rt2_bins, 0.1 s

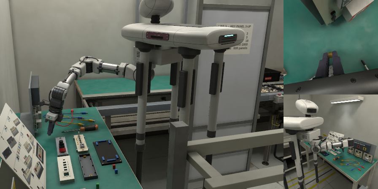R 441 517 42, 22 17 -96, 61 -79 0, 10. Base. Camera -837 1259 677, 63 -72 -28, -75 -66 3

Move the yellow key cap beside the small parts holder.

0 127 129 124 128 128 128 238 128 128 128
